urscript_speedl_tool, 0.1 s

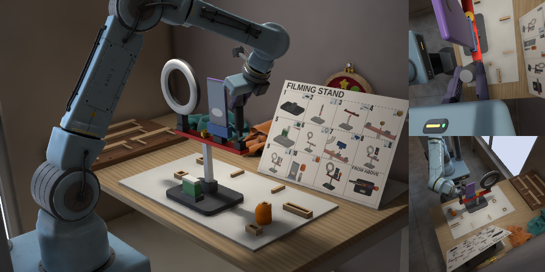R 65 425 1442, -36 84 41, 76 2 65, 24. Base. Camera 738, -2 33 94, 100 7 0

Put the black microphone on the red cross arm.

speedl(in_tool([-0.010, 0.000, 0.018, -0.03, -0.03, -0.02]), a=5)
rq_move(255)
set_base([0.000, 0.000, 0.00])
